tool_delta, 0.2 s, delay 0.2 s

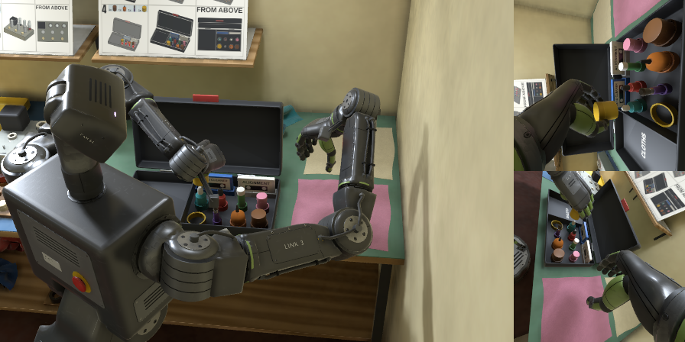R 107 935 1177, 0 100 1, -74 0 67, 59, tips 15 10 124, 21 84 125, 4 84 125, -12 85 122, -28 87 109. L -182 994 1223, -44 74 51, -76 0 -65, 35, tips 14 -23 124, 21 -73 125, 4 -73 125, -13 -68 122, -28 -70 109. Base. Camera 1953, -2 63 77, 100 4 0

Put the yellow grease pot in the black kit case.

R500500501500500500501t500500500i500500500m500500500r500500500l500500500 L513509492480500477485t502485496i499512497m500505498l500500500 B500500500
